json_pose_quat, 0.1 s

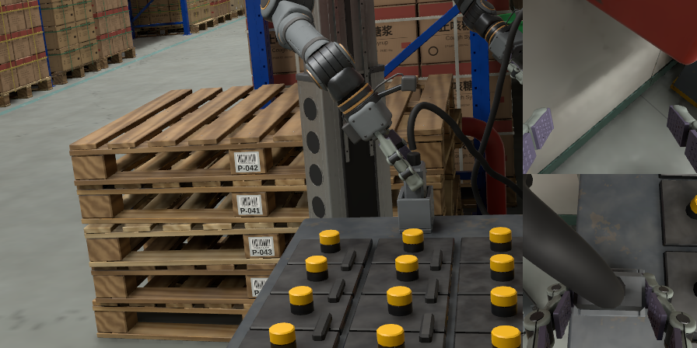R 601 -374 92, 39 40 -83, 71 -71 0, 60. L 278 299 124, 79 8 -61, 8 -100 -3, 106. Camera 1694 -1290 485, -84 48 -25, 51 85 -10
{"right": {"position": [0.601, -0.374, 0.092], "rotation": [0.112, -0.883, -0.367, -0.270], "gripper": 0.060}, "left": {"position": [0.278, 0.299, 0.124], "rotation": [0.030, -0.898, -0.029, -0.438], "gripper": 0.106}}

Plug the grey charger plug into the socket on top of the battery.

{"right": {"position": [0.601, -0.373, 0.091], "rotation": [0.112, -0.884, -0.368, -0.267], "gripper": 0.083}}
